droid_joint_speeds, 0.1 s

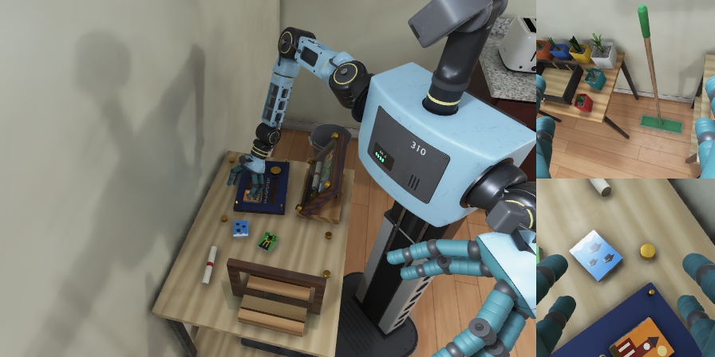R joints 56 96 -123 105 -99 -14 -102, 317 -440 141, 62 20 -76, 32 -95 1, 83, tips 19 -50 131, 19 50 131, -19 50 131, -19 -49 131. L joints 17 93 36 126 -76 80 -82, 414 289 706, 77 -26 -58, -47 -85 -24, 112, tips 19 66 131, 19 -66 131, -19 -66 131, -19 66 131. Torso joints 889. Base. Camera 635 346 1089, -33 -60 -73, -87 49 -2

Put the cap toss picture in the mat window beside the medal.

[-0.25, -0.21, 0.37, 0.24, 2.80, -0.36, -2.27, 0.25, 0.000, 0.000, 0.000, 0.000, 0.000, 0.000, 0.000, 0.000, 0.000, 0.000, 0.000, 0.000, 0.00, -0.01, 0.00, 0.00, -0.01, 0.01, -0.01, 0.00, 0.000, 0.000, 0.000, 0.000, 0.000, 0.000, 0.000, 0.000, 0.000, 0.000, 0.000, 0.000, 0.000, 0.000, 0.000, 0.00]
